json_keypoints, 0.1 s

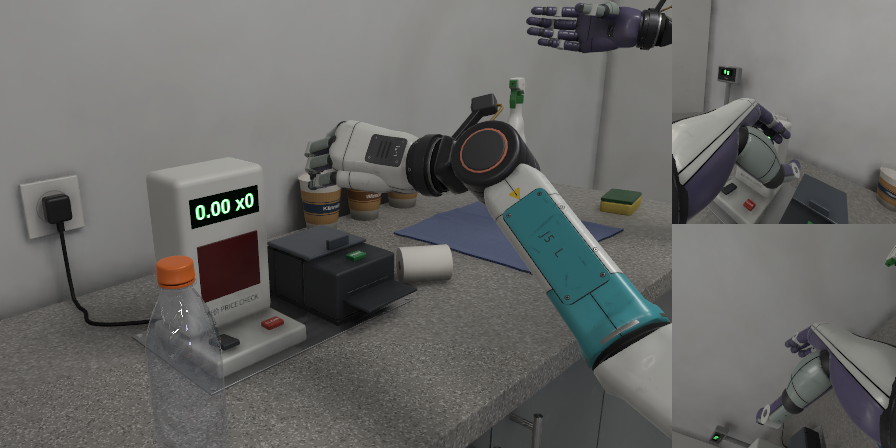R 535 -158 1323, 39 91 14, 92 -38 -7, 93, tips 15 -10 122, 21 103 119, 4 105 123, -13 105 119, -28 101 98. L 544 331 1147, 82 -33 -46, -54 -72 -45, 35, tips 15 -21 121, 21 -70 123, 4 -72 123, -12 -73 120, -28 -75 107. Camera -5 857 1317, 70 -65 -31, -69 -73 -2
{"right": {"points": [488.4, -267.5, 1306.0, 483.1, -136.6, 1327.2, 587.3, -180.1, 1319.5], "thumb": [14.8, -9.7, 122.0], "index": [21.3, 103.4, 119.1], "middle": [3.9, 105.1, 122.9], "ring": [-12.6, 105.4, 119.5], "little": [-28.4, 101.5, 98.4]}, "left": {"points": [445.6, 370.8, 1201.8, 529.5, 311.3, 1134.2, 559.2, 350.8, 1158.8], "thumb": [15.5, -20.7, 121.3], "index": [21.2, -69.8, 122.9], "middle": [4.1, -71.9, 122.9], "ring": [-12.4, -73.1, 119.7], "little": [-27.6, -75.2, 107.2]}}

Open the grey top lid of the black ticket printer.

{"right": {"points": [488.5, -267.7, 1305.8, 483.2, -136.9, 1327.0, 587.4, -180.3, 1319.3]}, "left": {"points": [464.5, 359.7, 1197.5, 539.2, 304.0, 1117.1, 573.2, 338.0, 1144.0], "thumb": [15.4, -22.6, 122.3], "index": [21.2, -71.3, 123.0], "middle": [4.1, -71.8, 123.0], "ring": [-12.5, -73.0, 119.7], "little": [-27.6, -74.4, 107.2]}}
